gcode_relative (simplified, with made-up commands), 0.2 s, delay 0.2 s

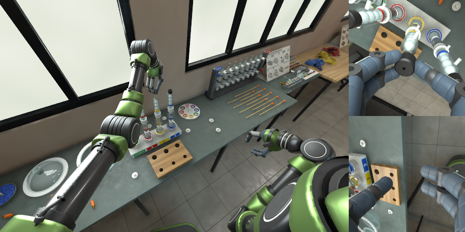R 388 -432 1108, 36 17 -92, -84 -37 -40, 34, tips 0 -26 145, 12 25 147, -12 25 146. L 749 -31 1212, -9 9 -99, 70 -70 -13, 13, tips 0 16 143, 12 -15 146, -12 -15 146. Base. Camera 112 -17 1691, 66 -12 -74, -18 -98 0

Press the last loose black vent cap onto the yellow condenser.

T2 G91 G1 X-0.5 Y0.2 Z0.0 A0.0 B0.0 C0.0 S0.0
